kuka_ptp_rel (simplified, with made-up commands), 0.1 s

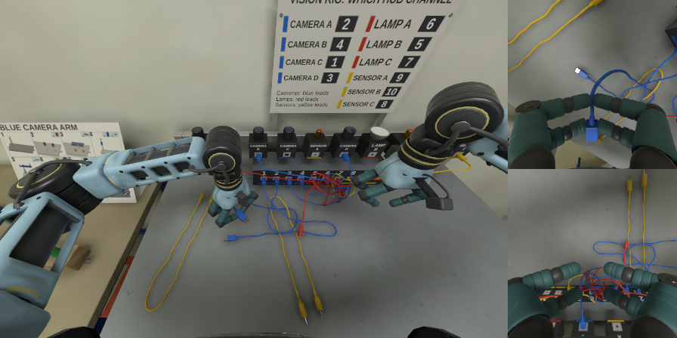R joints 91 79 -72 130 -77 105 142, 351 -288 234, 0 -1 -100, 0 100 -1, 25, tips 19 -21 109, 19 21 109, -19 21 109, -19 -21 109. L joints 78 31 -77 118 -95 100 40, 364 51 153, -2 -2 -100, 69 -72 0, 0, tips 19 7 108, 19 -8 107, -19 -13 108, -19 12 108. Torso joints 733. Base. Head 0 47. Camera 133 -1 573, 68 0 -73, 0 -100 0

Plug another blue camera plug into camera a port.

R: GRIP(25.7)
L: PTP_REL {A1 -0.08, A2 1.72, A3 0.94, A4 -0.11, A5 0.24, A6 -0.10, A7 6.11}
L: GRIP(0.5)
